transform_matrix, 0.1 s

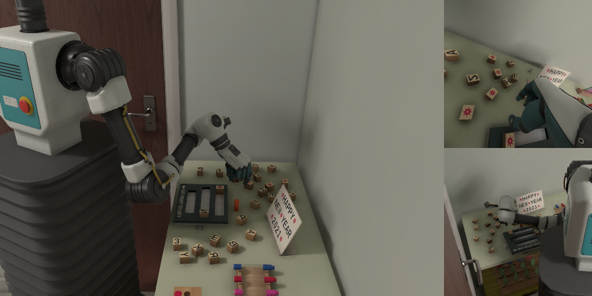R 351 -423 886, 4 1 -100, 2 -100 -1, 21, tips 15 22 124, 15 72 125, 7 44 75, -10 40 66, -21 39 60. Base. Camera -670 -852 1583, 80 39 -46, 45 -89 2
matrix: 0.999 0.017 0.040 0.351 0.017 -1.000 0.009 -0.423 0.040 -0.008 -0.999 0.886; gripper: 0.021; thumb: 0.015 0.022 0.124; index: 0.015 0.072 0.125; middle: 0.007 0.044 0.075; ring: -0.010 0.040 0.066; little: -0.021 0.039 0.060
base: 0.000 0.000 0.000

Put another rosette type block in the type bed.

matrix: 0.994 -0.088 0.071 0.393 -0.088 -0.996 -0.003 -0.432 0.071 -0.003 -0.997 0.885; gripper: 0.022; thumb: 0.015 0.021 0.124
